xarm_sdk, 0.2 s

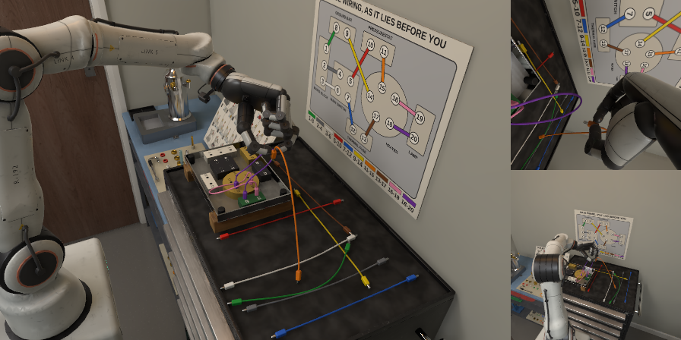R 587 2 222, -14 -79 -59, 98 -18 0, 0, tips 25 54 154, 26 80 156, 9 64 89, -14 61 80, -31 59 73. Base. Camera 238 -651 740, 34 72 -60, 91 -42 0
arm.set_servo_cartesian([586.9, 2.1, 222.1, 179.7, 53.5, 79.5])
arm.set_gripper_position(0)
arm.move_thumb(24.7, 53.9, 154.2)
arm.move_index(25.9, 80.0, 156.0)
arm.move_middle(9.4, 63.7, 89.4)
arm.move_ring(-14.4, 60.7, 79.9)
arm.move_little(-31.2, 59.1, 72.6)
base.move(0.0, 0.0, 0.0)

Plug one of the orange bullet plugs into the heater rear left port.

arm.set_servo_cartesian([583.7, 54.3, 220.2, 180.6, 53.5, 70.2])
arm.set_gripper_position(1)
arm.move_thumb(24.7, 57.5, 152.0)
arm.move_index(26.3, 76.2, 153.9)
arm.move_middle(9.3, 63.5, 89.2)
arm.move_ring(-14.5, 61.0, 79.4)
arm.move_little(-30.5, 58.7, 73.1)
